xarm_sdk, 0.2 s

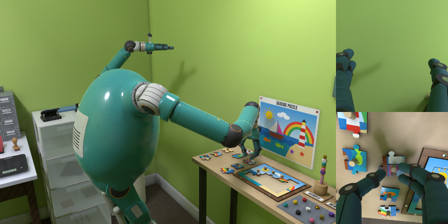R 523 -290 40, -1 0 -100, 21 -98 0, 21, tips 0 -20 145, 12 19 146, -12 19 146. L 451 348 534, 96 -27 -7, -27 -96 2, 126, tips 0 75 145, 12 -74 147, -12 -74 147. Base. Camera -451 -1201 650, 48 83 -28, 86 -50 -3
right.set_servo_cartesian([522.6, -289.6, 40.1, 179.9, 0.3, 12.1])
right.set_gripper_position(143)
right.move_thumb(0.0, -19.6, 145.4)
right.move_index(11.5, 18.6, 146.1)
right.move_middle(-11.5, 18.6, 146.2)
left.set_servo_cartesian([451.0, 348.5, 533.5, 161.4, -85.8, 3.1])
left.set_gripper_position(850)
left.move_thumb(0.0, 75.1, 145.4)
left.move_index(11.5, -74.1, 146.5)
left.move_middle(-11.5, -74.1, 146.5)
base.move(0.0, 0.0, 0.0)

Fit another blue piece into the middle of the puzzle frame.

right.set_servo_cartesian([522.7, -289.6, 31.1, 179.8, 0.3, 12.0])
right.set_gripper_position(111)
right.move_thumb(0.0, -15.7, 145.4)
right.move_index(11.5, 15.6, 146.1)
right.move_middle(-11.5, 15.6, 146.1)
base.move(-0.3, 0.1, 0.0)
